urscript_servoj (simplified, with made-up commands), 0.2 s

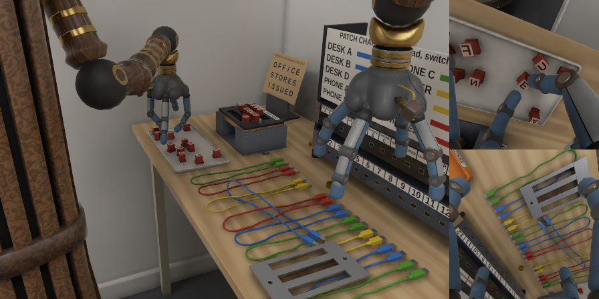R joints 100 91 -122 132 68 -66 -53, 359 -498 216, 0 0 -100, 0 100 0, 195, tips 0 -110 179, 109 0 179, 0 109 179, -109 0 179. L joints -87 32 117 115 -28 -98 -82, 468 257 46, 0 0 -100, -71 70 0, 21, tips 0 21 179, 138 0 165, 0 -20 179, -146 0 158. Torso joints 517. Camera -273 -792 550, 62 66 -42, 73 -69 0
right: servoj([1.7459, 1.5903, -2.1293, 2.3125, 1.1853, -1.1553, -0.9276])
right: rq_move(0)
right: set_thumb([0.000, -0.110, 0.179])
right: set_index([0.109, 0.000, 0.179])
right: set_middle([0.000, 0.109, 0.179])
right: set_ring([-0.109, 0.000, 0.179])
left: servoj([-1.5246, 0.5569, 2.0395, 2.0089, -0.4898, -1.7167, -1.4386])
left: rq_move(227)
left: set_thumb([0.000, 0.021, 0.179])
left: set_index([0.138, 0.000, 0.165])
left: set_middle([0.000, -0.020, 0.179])
left: set_ring([-0.146, 0.000, 0.158])
set_torso([0.517])

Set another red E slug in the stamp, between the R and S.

left: servoj([-1.5280, 0.5561, 2.0502, 1.9913, -0.4839, -1.6958, -1.4356])
left: rq_move(231)
left: set_thumb([0.000, 0.018, 0.179])
left: set_index([0.144, 0.000, 0.159])
left: set_middle([0.000, -0.018, 0.179])
